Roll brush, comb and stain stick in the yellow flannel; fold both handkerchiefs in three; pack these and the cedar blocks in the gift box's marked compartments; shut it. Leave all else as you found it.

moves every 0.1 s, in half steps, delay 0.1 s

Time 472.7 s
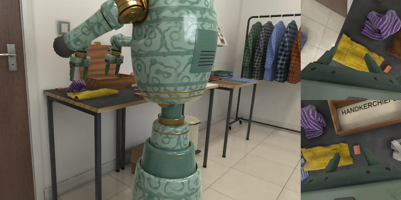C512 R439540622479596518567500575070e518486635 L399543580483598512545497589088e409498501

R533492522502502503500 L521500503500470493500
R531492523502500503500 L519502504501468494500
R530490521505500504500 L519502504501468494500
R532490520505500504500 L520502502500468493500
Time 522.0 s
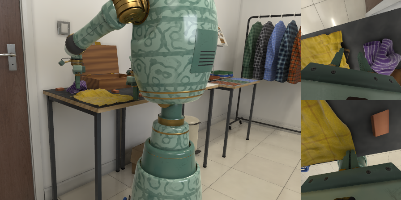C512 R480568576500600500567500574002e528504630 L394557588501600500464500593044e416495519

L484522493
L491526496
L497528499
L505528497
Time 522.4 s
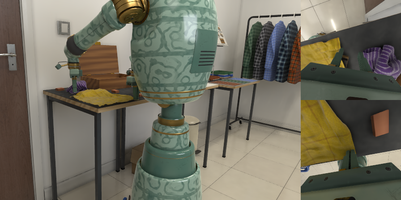C512 R480568576500600500567500574002e528504630 L391562587501600501466499594044e417496520

L510522494
L517512489
L525504487
L530500491
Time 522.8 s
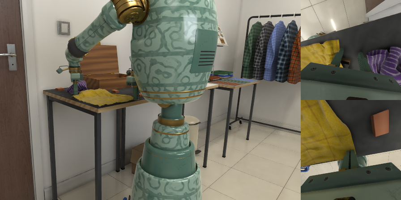C512 R480568576500600500567500574002e528504630 L393567586500600501466499594044e418499518

L528500496
L525500503
L522500505
L519498504
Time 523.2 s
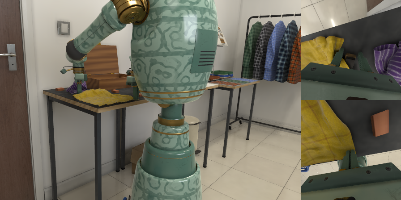C512 R480568576500600500567500574002e528504630 L399567585500600501466499594044e418501515

L514498503
hold
L503500501
hold
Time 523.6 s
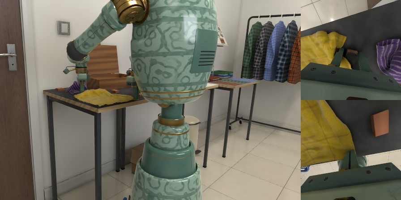C512 R480568576500600500567500574002e528504630 L402567586500600501466499594044e418502515

hold
L500500500500502500494
hold
L500498500500500500494
hold
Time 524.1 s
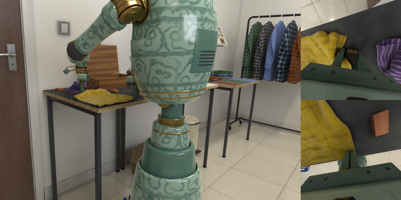C512 R480568576500600500567500574002e528504630 L402567586500600501467499594038e418502515

L500498500500500500494
hold
hold
L500500500500500500504
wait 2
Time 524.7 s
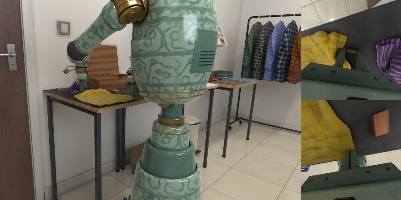C512 R480568576500600500567500574002e528504630 L402567586500600501466499594031e418502516

L491500496500498500500
L477500491500496500500
L465500486500496500500
L456500483500494500500
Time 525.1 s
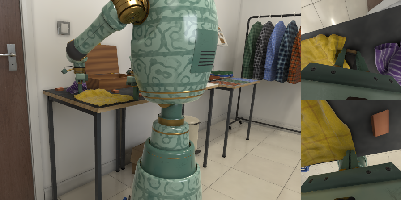C512 R480568576500600500567500574002e528504630 L398567584500600501465499594031e418501515

L452500480500488500500
L452498480500480500500
L452498480500476500500
L454498479500474500500
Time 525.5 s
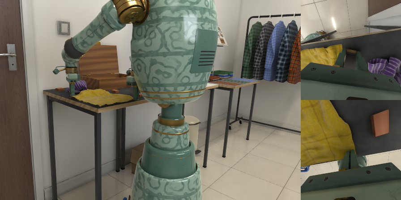C512 R480568576500600500567500574002e528504630 L388567580501600501454500589031e416499514

L456496478500472500500
L458494474498470501500
L464494473498470501500
L472490475501472502500
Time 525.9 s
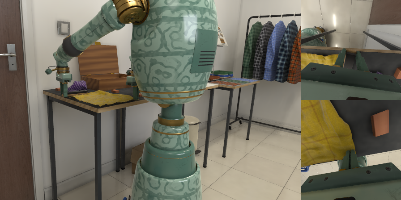C512 R480568576500600500567500574002e528504630 L378566575500600500436500577031e414497514

L484476482501478502500
L497464488500486500500
L507460496
L509464499
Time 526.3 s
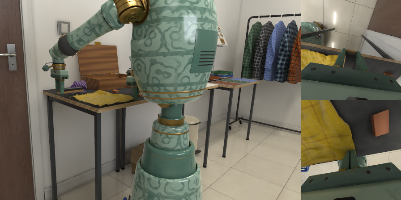C512 R480568576500600500567500574002e528504630 L375561571499600501425499567031e411496509

L508472502
L506480501
L504490500
L503496501
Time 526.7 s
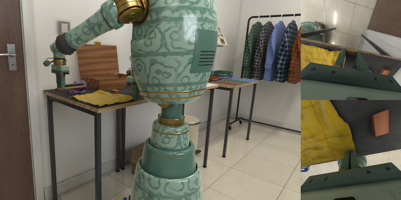C512 R480568576500600500567500574002e528504630 L377555572500600501426499567031e410495507

hold
hold
R500490500 L511500498
R499474503 L523498495
R496456505 L535498492
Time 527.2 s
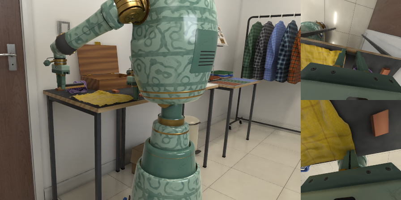C512 R480568576500600500567500574002e528504630 L378555572500600501426499567031e410495506

R494446509502500499500 L544498491
R484454520502506499500 L549500491
R474468533501514502500 L549500491
R467480542501520502500 L550500492
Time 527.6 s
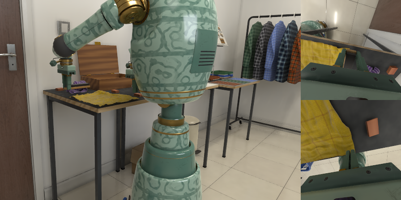C512 R478558579500600500568500573002e525497633 L387555570499600501426499567031e409498501

R464490548501522502500 L550500492
R463492550502522503500 L550498492
R463492550502522503500 L549498491
R463492550502522503500 L549498491
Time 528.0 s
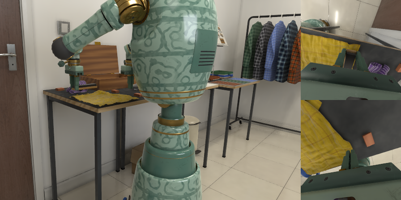C512 R470555589498600501579500561002e526493635 L398555568499600501426499567031e410500496

R463492550502522503500 L549500491501500497500
R463492550502522503500 L550500492
R463492550502522503500e494498499 L549502491
R463494547502524503500 L549508491
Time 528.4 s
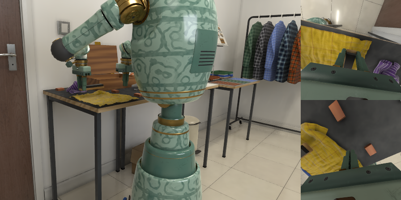C512 R461553600497600503588502547002e525491636 L408555567500600501426499567031e410502494

R462494545502524503500 L546512490
R457496541502522503500 L543518489
R454502536501522502500 L540524492
R455506526499520503500 L529528494
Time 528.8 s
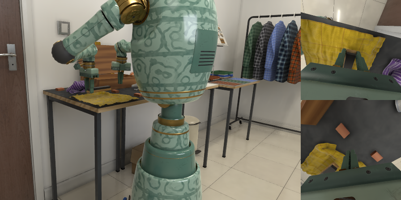C512 R453552610495600505595503530002e522490635 L419558564500600501426500567031e411504492

R460508518499518503500 L518528495
R470506512501514502500 L509522499
R479504508501510502500 L504516500
L502508499
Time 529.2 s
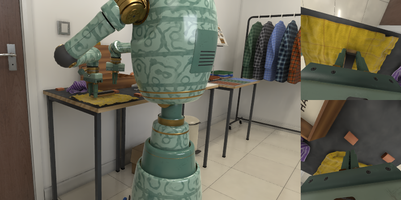C512 R444554615495600505599504517002e516490632 L423564564500600501426500567031e414507492

R498500501500502500500
hold
hold
L500500500
